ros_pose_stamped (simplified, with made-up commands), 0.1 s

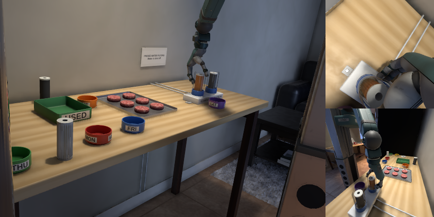R 413 -441 113, -56 19 -81, 76 -28 -59, 67, tips 14 7 125, 22 89 126, 4 89 125. Camera -28 836 361, 41 -86 -30, -88 -46 11
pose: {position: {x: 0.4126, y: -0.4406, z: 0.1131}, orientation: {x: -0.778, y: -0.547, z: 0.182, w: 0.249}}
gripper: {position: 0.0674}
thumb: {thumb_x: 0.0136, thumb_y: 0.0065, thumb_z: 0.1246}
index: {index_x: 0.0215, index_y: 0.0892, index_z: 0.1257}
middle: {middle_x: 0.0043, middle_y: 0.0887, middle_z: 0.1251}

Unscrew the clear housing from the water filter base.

pose: {position: {x: 0.4128, y: -0.4384, z: 0.1122}, orientation: {x: -0.610, y: -0.726, z: 0.242, w: 0.204}}
gripper: {position: 0.0527}
thumb: {thumb_x: 0.0175, thumb_y: 0.0503, thumb_z: 0.1151}
index: {index_x: 0.0208, index_y: 0.0606, index_z: 0.1225}
middle: {middle_x: 0.0047, middle_y: 0.0715, middle_z: 0.1228}
